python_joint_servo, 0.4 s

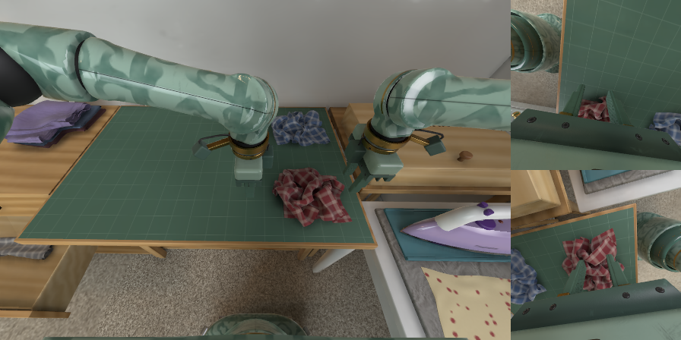R joints 113 54 -105 123 122 -98 7, 436 -225 921, 3 1 -100, -100 0 -3, 38. L joints 114 14 -105 107 124 -90 27, 426 13 916, 2 1 -100, 100 0 2, 41. Torso joints 254. Base. Head 0 52. Camera 177 0 1282, 62 0 -78, 0 -100 0
right.servo_j([1.974, 0.946, -1.824, 2.140, 2.122, -1.703, 0.130])
right.gripper.move(0.038)
left.servo_j([1.996, 0.247, -1.837, 1.868, 2.171, -1.570, 0.464])
left.gripper.move(0.041)
torso.move(0.254)
base.move(0.000, 0.000, 0.000)
head.move(0.002, 0.901)

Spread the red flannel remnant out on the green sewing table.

right.servo_j([1.921, 0.986, -1.834, 2.125, 2.077, -1.681, 0.071])
left.servo_j([1.936, 0.088, -1.834, 1.723, 2.159, -1.547, 0.474])
head.move(0.002, 0.902)
